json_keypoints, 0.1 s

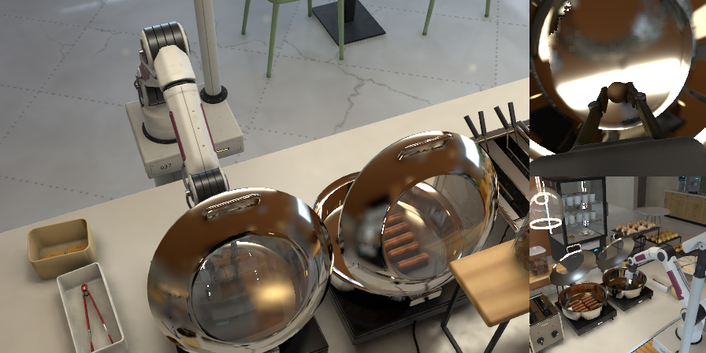R 619 -13 105, 17 -1 -99, -2 -100 0, 40. Camera 1410 -172 1390, -62 21 -76, 35 94 -2
{"arm": {"points": [598.9, -12.7, 223.0, 619.9, 16.7, 104.7, 618.7, -43.4, 104.8]}}

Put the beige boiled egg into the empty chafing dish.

{"arm": {"points": [598.7, -12.8, 221.1, 619.7, 14.4, 102.8, 618.7, -41.2, 102.9]}}
